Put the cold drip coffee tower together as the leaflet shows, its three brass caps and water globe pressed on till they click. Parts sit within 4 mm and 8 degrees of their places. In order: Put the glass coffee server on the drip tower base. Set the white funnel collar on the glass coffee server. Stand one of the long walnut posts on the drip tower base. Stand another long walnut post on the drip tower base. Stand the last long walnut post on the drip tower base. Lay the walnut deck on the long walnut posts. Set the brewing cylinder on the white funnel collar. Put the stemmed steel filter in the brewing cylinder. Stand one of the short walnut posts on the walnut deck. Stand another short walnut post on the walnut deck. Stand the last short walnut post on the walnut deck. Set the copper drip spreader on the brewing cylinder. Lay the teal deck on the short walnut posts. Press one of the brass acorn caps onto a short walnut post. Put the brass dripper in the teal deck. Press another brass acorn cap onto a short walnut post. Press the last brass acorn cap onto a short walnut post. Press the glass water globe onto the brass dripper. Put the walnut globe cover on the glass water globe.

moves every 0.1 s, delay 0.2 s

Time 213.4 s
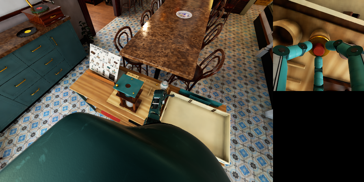C558 R554712355504600506436507424028t500478653i520512653m480511653e520638278 E538559

Rt500512493i483490490m516491490
R500501500t500515491i480488487m519489488
R500500500i481489488m517490489
Rt500514493
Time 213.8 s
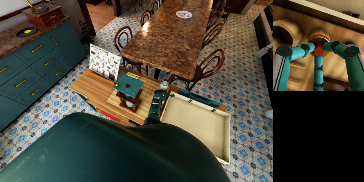C558 R554712354504600506436507424019t500482652i516510652m485509651e520638277 E538559

hold
hold
R500488500
R500476500
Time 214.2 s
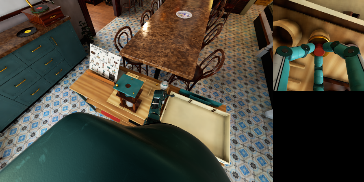C558 R554712354504600506436507424019t500483651i516509652m485509651e520638277 E538559

R500469500
R500466500t500515492i480488487m518490489
R499463500504500498500t500517491i478486485m520488487
R497460499508500496500t500519490i475485483m523487485
